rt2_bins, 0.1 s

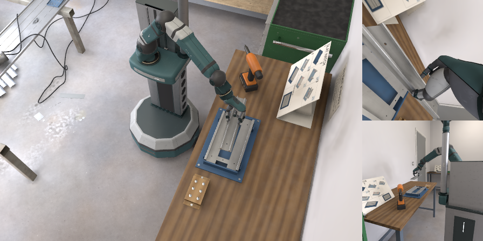R 292 629 242, 39 8 -92, -12 99 3, 25, tips 14 17 124, 16 70 125, 7 45 63. Base. Camera 1102 812 1542, -45 -27 -85, -47 88 -3

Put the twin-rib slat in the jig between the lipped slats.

0 128 128 109 128 128 128 227 128 128 128 128 128 128 128 128 128 128 128 128
